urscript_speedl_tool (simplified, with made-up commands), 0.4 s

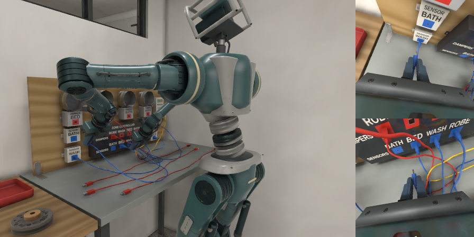R -237 315 1179, -54 74 41, 60 0 80, 11. L -398 239 964, -55 76 35, 53 -1 85, 11. Base. Camera 1188, 0 13 99, 100 -2 0

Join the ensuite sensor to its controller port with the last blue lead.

right: speedl(in_tool([0.093, -0.071, 0.115, 0.05, -0.01, -0.07]), a=5)
right: rq_move(255)
left: speedl(in_tool([0.122, 0.034, 0.094, -0.06, 0.15, 0.09]), a=5)
left: rq_move(255)
set_base([0.000, 0.000, 0.000])
